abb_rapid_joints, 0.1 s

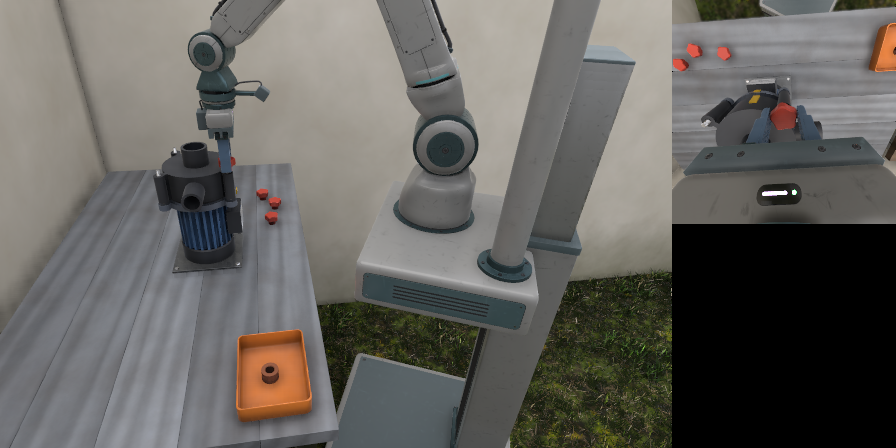R joints -6 19 2 114 -1 47 161, 497 59 1023, 0 0 -100, -46 89 0, 36. Torso joints 561. Base. Camera 32 814 1401, 24 -82 -52, -96 -29 2
MoveAbsJ [-5.8,19.1,2.2,113.9,-1.1,47.3,160.9], vmax, fine, tool0;
g_MoveTo 36.3;
Set_torso [560.7];
Set_base [0.0,0.0,0.0];

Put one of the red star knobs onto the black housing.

MoveAbsJ [-5.8,19.3,2.2,113.7,-1.1,47.3,161.0], vmax, fine, tool0;
g_MoveTo 47.3;
